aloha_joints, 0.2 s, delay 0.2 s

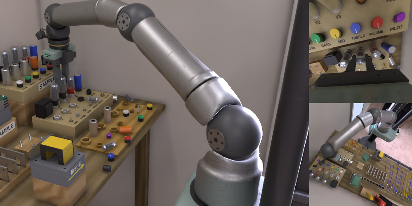R joints 31 60 15 45 -14 76 -12, 675 -305 120, 0 0 -100, -14 -99 0, 26. Torso joints 484. Camera -54 745 660, 31 -84 -44, -93 -36 3
[0.547, 1.048, 0.267, 0.785, -0.239, 1.328, -0.216, 0.23, 0.484]

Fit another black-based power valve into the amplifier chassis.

[0.546, 1.086, 0.261, 0.801, -0.242, 1.277, -0.219, 0.00, 0.484]
